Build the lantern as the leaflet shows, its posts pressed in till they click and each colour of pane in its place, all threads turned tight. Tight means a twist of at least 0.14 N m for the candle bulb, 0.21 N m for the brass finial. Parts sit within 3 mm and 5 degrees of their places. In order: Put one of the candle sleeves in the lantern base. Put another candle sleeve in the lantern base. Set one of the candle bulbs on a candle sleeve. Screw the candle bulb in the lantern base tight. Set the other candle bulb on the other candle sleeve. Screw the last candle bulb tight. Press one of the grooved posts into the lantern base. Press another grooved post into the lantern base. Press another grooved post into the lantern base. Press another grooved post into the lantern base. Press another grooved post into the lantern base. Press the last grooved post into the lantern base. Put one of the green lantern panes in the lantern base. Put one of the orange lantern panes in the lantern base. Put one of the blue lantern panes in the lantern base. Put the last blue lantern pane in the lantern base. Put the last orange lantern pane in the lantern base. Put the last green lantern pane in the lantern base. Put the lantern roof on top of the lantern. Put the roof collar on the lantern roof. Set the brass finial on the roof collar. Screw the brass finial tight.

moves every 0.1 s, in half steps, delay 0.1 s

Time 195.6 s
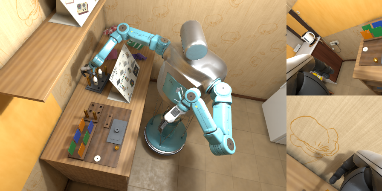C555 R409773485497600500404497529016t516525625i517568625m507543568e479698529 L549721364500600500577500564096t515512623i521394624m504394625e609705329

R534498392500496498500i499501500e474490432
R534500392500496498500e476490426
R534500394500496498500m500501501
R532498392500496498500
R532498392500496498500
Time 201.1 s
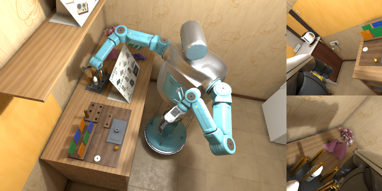C555 R432769498500600501502499600003t515535624i516560625m506544563e476698523 L549721364500600500577500564096t515512623i521394624m504394625e609705329

R500538534502536500500
R500542520500526500500
R500540512500516502500
R502526506t502510497m500501499
hold
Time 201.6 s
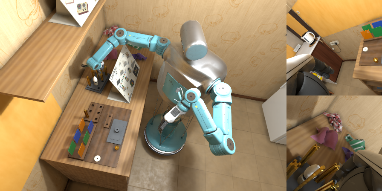C555 R432779506500600502530498595003t515535624i516560625m506544563e476703522 L549721364500600500577500564096t515512623i521394624m504394625e609705329

hold
hold
R498502498500502498500
R498504496498502496500
R500506496
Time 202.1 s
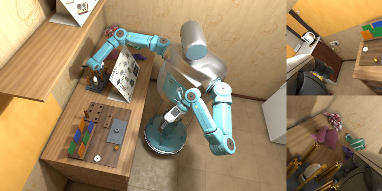C555 R432780506500600502530498595003t516535624i516560625m506545562e476704521 L549721364500600500577500564096t515512623i521394624m504394625e609705329

R500508500
R500510500
R500510500
R500510500
R500510500e498496494
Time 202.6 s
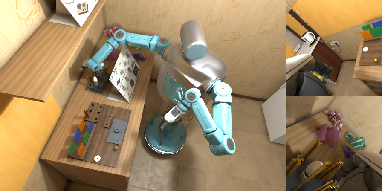C555 R432782506502600501530498595003t516535624i516560625m506545562e475705520 L549721364500600500577500564096t515512623i521394624m504394625e609705329

R500508500
R500506500
hold
R500502500
hold
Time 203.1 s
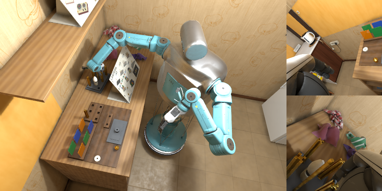C555 R432784506502600501530498595003t516535624i516560625m506545562e475704519 L549721364500600500577500564096t515512623i521394624m504394625e609705329

hold
R500508500t502517494i502485495m500500501
R500514500t503525489i503476490
R500518500t503525489
R500518500i501475489
R500524500i496474488
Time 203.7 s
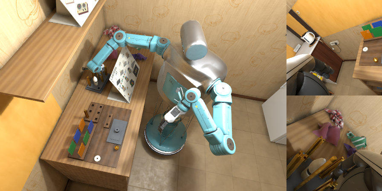C555 R432786506502600501531498595001t519536624i524560625m506545563e475705518 L549721364500600500577500564096t515512623i521394624m504394625e609705329

R498528500
R500526500t500523491i501475489
hold
hold
hold
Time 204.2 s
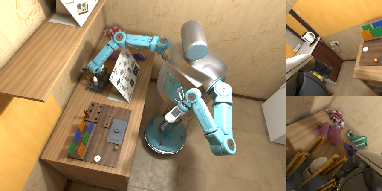C555 R432787506501600502531498595000t514537623i516560625m506545563e474706517 L549721364500600500577500564096t515512623i521394624m504394625e609705329

R502522500
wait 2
R502514500
R502504500
R502498500
R502492500
R502492500
